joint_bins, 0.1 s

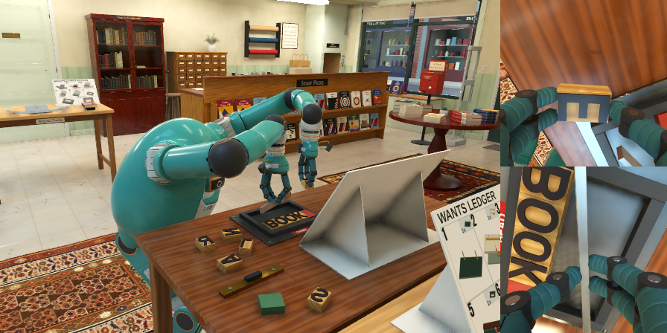R joints 125 62 -70 122 -74 94 104, 410 -98 73, 7 -2 -100, -96 27 -7, 3, tips 0 -10 145, 12 11 146, -12 11 146. L joints 140 57 -92 102 -65 84 10, 479 72 90, 1 -1 -100, 47 -88 1, 45, tips 0 31 145, 12 -31 146, -12 -31 146. Torso joints 369. Base. Camera 675 -1169 529, -30 90 -30, 95 32 2

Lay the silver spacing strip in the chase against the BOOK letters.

128 127 128 128 127 128 129 0 128 128 128 128 128 128 128 128 128 128 128 128 128 128 128 128 61 128 128 128 128 128 128 128 128 128 128 128 128 128
